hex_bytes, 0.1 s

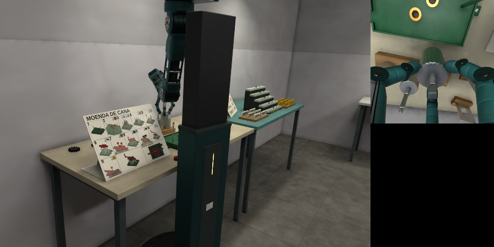R -111 403 1673, 0 100 0, -84 0 -54, 43, tips 0 -30 152, 26 15 152, -26 15 152. Base. Camera 576, 1 27 96, 100 -4 0

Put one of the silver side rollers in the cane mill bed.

8CF7568187F57FF7C1CF580080D7F97F37FA7F380D7F97F3800800800
